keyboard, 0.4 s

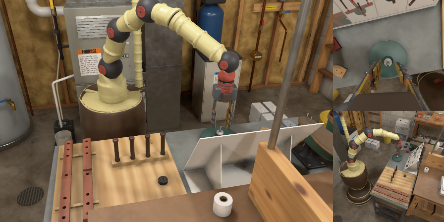R 240 706 1067, 0 100 -1, -100 0 -6, 46. Base. Camera 793, 1 52 85, 100 -1 0

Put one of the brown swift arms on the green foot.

> a58 r51 s39 k3 q1 z3
